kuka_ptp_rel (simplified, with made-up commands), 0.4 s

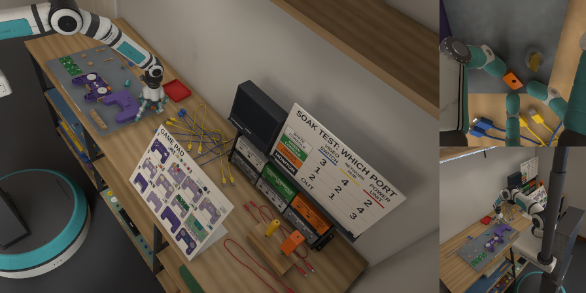R joints 17 76 61 0 43 39, 691 -192 823, 0 0 -100, 56 -83 0, 35, tips 0 -26 132, 112 -36 130, 15 20 133, -15 21 132, -113 -36 129. Torso joints 829. Base. Camera 40 -1109 1983, 51 37 -78, 73 -66 17

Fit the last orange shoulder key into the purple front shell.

PTP_REL {A1 0.03, A2 -0.02, A3 0.20, A4 0.00, A5 -0.18, A6 -0.04}
GRIP(25.6)
SET_thumb({thumb_x 0.0, thumb_y 3.9, thumb_z -0.1})
SET_middle({middle_x -3.1, middle_y -4.5, middle_z -0.6})
SET_ring({ring_x 2.4, ring_y -3.3, ring_z 0.0})
